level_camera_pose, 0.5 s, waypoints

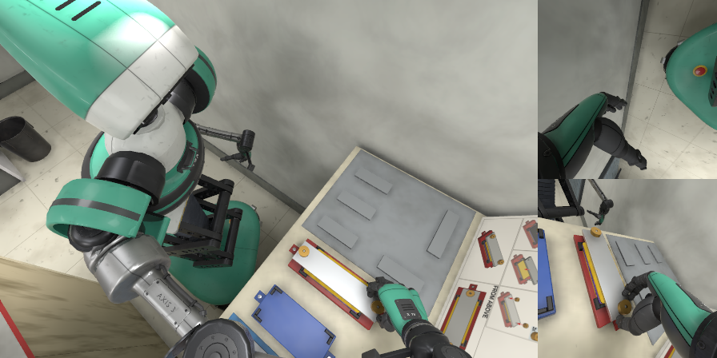R 222 661 49, 0 100 1, -4 -1 100, 36, tips 15 21 125, 24 72 125, 6 72 126, -10 40 66, -21 40 59. L -203 969 679, -80 60 9, -57 -69 -44, 96, tips 15 12 123, 21 -106 124, 4 -106 125, -13 -107 122, -28 -104 102. Base. Camera 1574, -3 86 51, 100 4 0
R556665262500600501496499600036t500500500i500500500m500500500r500500500l500500500 L449742420420560509443431456096t500500500i500500500m500500500r500500500l500500500 B500500500

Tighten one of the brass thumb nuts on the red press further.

R556666262499600500533500595020t501510498i499488499m500488498
